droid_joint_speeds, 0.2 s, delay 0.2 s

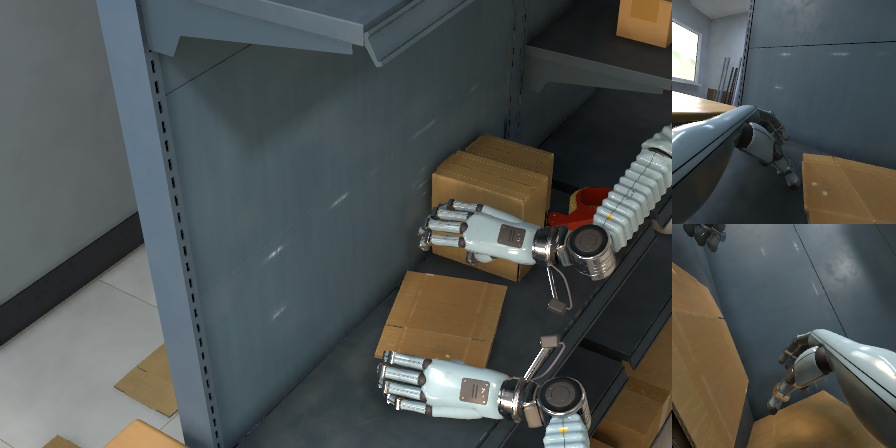R joints 89 55 -97 115 -9 -69 81, 661 -68 88, 63 -31 -71, 75 48 45, 70, tips 16 46 128, 25 132 127, 6 132 127, -11 133 122, -27 136 106. L joints 26 48 -42 125 -29 -70 127, 587 157 35, 65 -49 -58, -73 -61 -30, 69, tips 15 -46 128, 25 -132 127, 6 -132 127, -11 -133 122, -27 -136 106. Torso joints 322. Camera -16 1122 1124, 50 -64 -58, -81 -58 -5

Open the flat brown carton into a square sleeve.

[-0.06, 0.04, -0.01, -0.03, -0.08, 0.06, 0.03, 0.35, 0.000, 0.000, 0.000, 0.000, 0.000, 0.000, 0.000, 0.000, 0.000, 0.000, 0.000, 0.000, 0.000, 0.000, 0.000, -0.02, 0.03, 0.02, 0.00, 0.01, 0.03, 0.01, 0.36, 0.000, 0.000, 0.000, 0.000, 0.000, 0.000, 0.000, 0.000, 0.000, 0.000, 0.000, 0.000, 0.000, 0.000, 0.000, 0.000]
